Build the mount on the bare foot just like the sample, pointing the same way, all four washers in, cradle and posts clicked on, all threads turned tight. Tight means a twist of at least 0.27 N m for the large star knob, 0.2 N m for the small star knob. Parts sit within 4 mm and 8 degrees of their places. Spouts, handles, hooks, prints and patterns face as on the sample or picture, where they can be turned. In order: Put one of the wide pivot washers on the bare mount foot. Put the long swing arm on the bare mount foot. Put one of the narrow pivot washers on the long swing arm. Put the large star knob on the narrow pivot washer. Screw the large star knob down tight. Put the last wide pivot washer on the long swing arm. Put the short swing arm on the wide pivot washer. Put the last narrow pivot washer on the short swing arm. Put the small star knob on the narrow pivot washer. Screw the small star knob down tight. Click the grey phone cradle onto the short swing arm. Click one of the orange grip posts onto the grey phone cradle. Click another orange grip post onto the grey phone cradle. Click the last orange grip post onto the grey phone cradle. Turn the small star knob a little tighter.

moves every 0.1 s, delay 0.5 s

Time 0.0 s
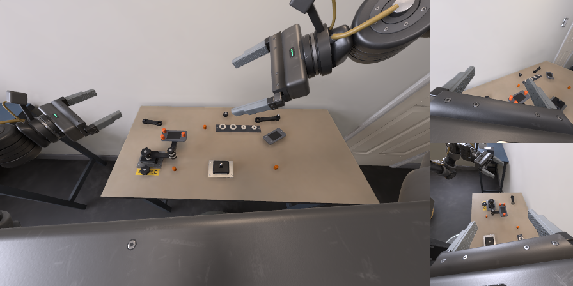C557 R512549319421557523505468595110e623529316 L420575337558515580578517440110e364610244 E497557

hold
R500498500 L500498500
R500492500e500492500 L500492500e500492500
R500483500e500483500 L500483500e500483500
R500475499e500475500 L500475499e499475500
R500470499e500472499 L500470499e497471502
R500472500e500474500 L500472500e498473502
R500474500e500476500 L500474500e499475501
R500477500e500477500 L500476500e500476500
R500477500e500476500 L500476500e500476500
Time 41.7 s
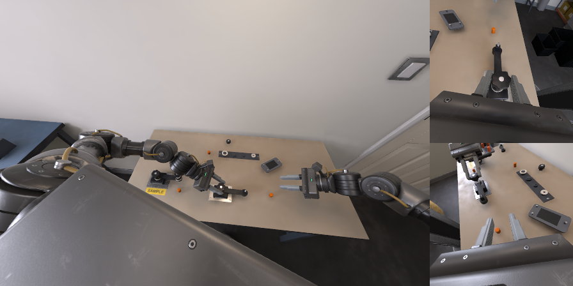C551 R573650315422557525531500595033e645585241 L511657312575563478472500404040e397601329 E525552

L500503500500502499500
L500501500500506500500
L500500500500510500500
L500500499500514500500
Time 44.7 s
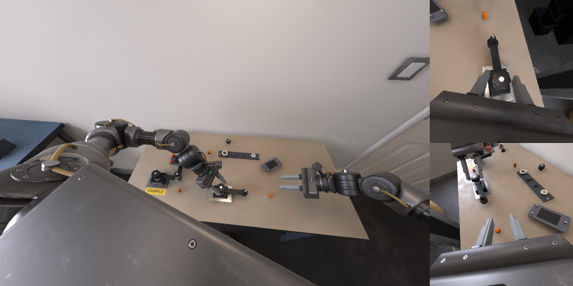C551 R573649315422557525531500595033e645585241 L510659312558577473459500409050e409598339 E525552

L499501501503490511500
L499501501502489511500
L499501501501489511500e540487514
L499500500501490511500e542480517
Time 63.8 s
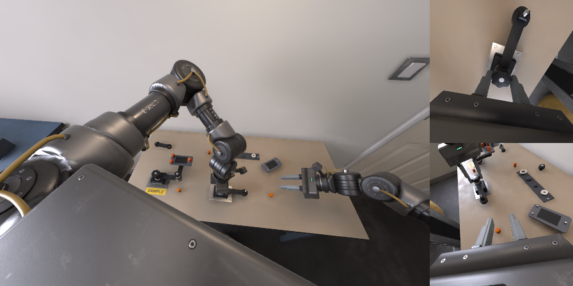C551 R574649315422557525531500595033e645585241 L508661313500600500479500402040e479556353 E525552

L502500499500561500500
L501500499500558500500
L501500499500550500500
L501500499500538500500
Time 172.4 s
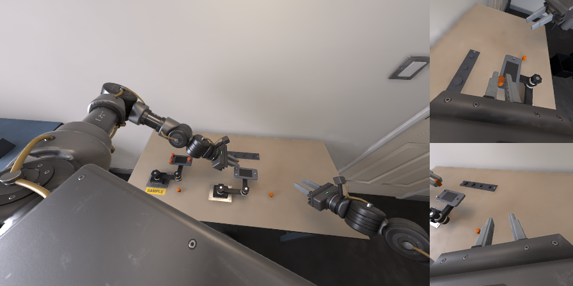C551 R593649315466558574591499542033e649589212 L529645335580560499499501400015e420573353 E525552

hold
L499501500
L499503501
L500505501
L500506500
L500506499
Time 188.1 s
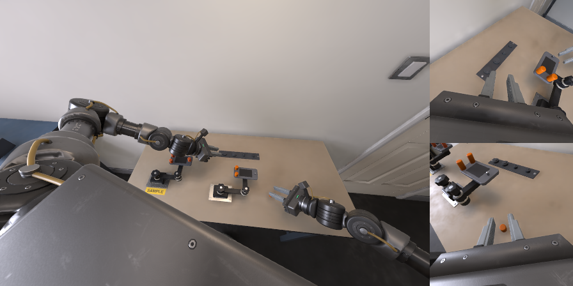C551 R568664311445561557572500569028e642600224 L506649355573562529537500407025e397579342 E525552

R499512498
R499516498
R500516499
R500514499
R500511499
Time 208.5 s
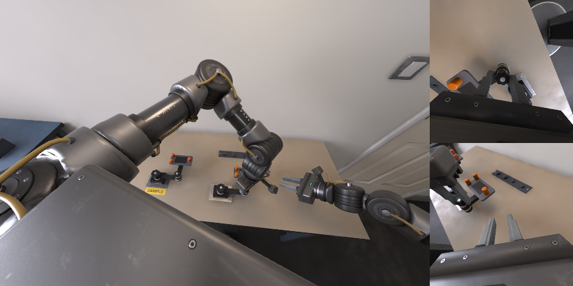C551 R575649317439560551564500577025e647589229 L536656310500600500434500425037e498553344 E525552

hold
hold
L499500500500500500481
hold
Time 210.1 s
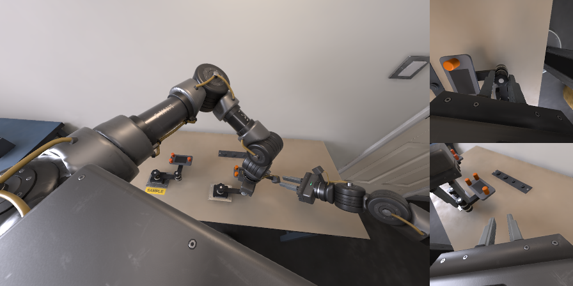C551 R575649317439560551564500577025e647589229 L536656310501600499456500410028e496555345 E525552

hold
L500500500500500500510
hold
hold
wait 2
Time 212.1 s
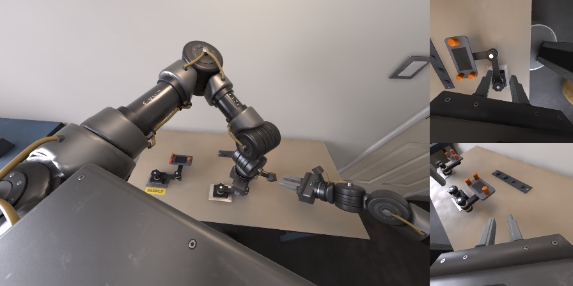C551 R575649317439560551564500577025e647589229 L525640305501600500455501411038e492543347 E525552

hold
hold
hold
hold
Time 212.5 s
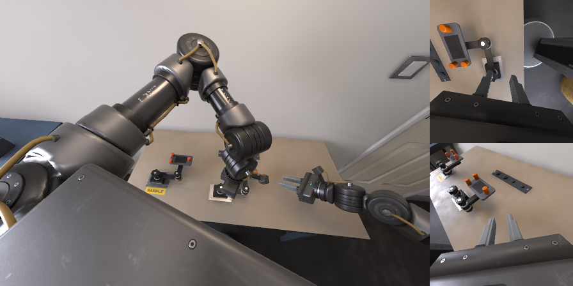C551 R575649317439560551564500577025e647589229 L518636301501600500455500411038e490540348 E525552

hold
hold
hold
hold
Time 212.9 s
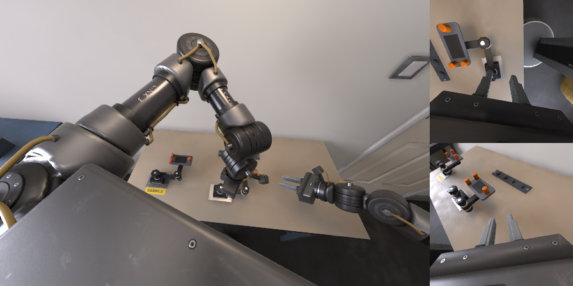C551 R575649317439560551564500577025e647589229 L518636301501600500455500411038e490540348 E525552

hold
L500500500
hold
hold
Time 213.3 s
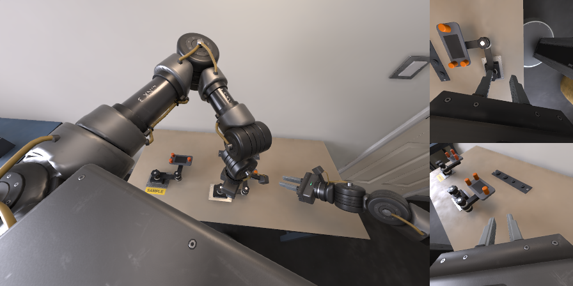C551 R575649317439560551564500577025e647589229 L518636301501600500455500411038e490540348 E525552

done
